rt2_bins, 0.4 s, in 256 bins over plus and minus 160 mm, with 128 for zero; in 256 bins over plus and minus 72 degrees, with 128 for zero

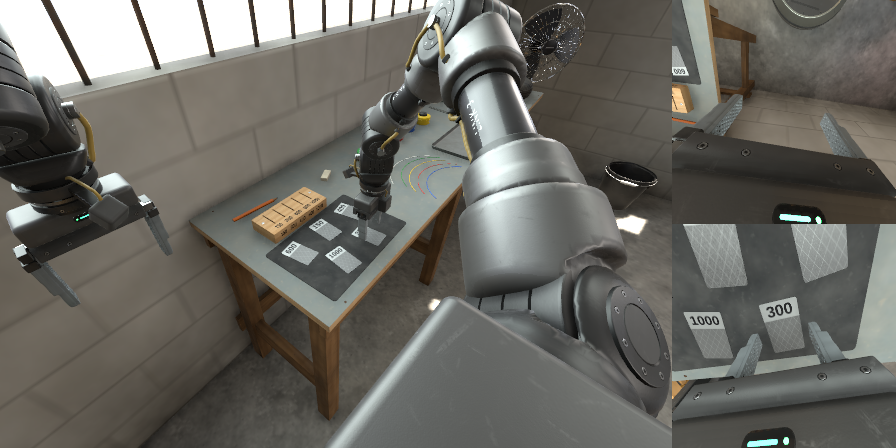R 463 -573 33, 0 0 -100, 17 -99 0, 66. L 509 -61 263, 0 0 -100, 0 100 0, 110. Camera 108 -62 585, 51 -55 -66, -73 -68 0

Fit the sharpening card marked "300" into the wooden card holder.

0 128 128 122 128 128 128 102 128 128 128 128 128 128 0
